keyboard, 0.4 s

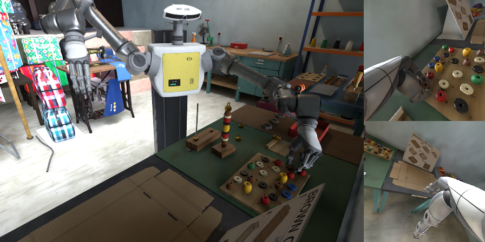R -338 226 741, 0 100 0, 34 0 -94, 104, tips 9 -10 133, 25 112 135, 7 113 135, -11 113 131. L 399 474 606, -35 93 -6, -17 0 99, 11, tips 15 -31 134, 16 -70 135, 7 -47 78, -11 -43 69. Base. Camera 1305, 1 44 90, 100 -1 0

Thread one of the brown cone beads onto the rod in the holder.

L> r3 x11 thumb 0 -2 0 index 1 1 0 middle 0 0 -2 ring 0 -1 -2
